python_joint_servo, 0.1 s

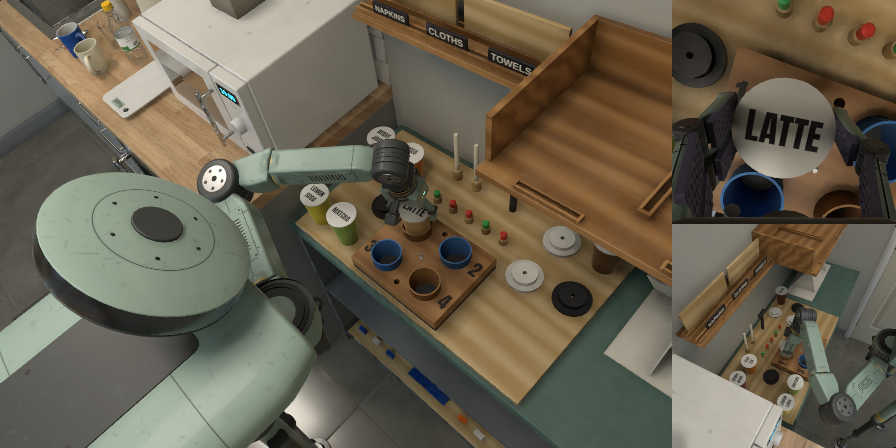R joints -77 101 73 129 85 92 106, 632 85 129, 25 9 -97, 35 -94 0, 72. Torso joints 600. Base. Camera 153 -484 1128, 27 55 -79, 72 -66 -21
arm.servo_j([-1.339, 1.758, 1.269, 2.250, 1.491, 1.612, 1.849])
arm.gripper.move(0.072)
torso.move(0.600)
base.move(0.000, 0.000, 0.000)

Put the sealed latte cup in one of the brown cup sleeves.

arm.servo_j([-1.341, 1.744, 1.299, 2.265, 1.520, 1.596, 1.840])
arm.gripper.move(0.064)
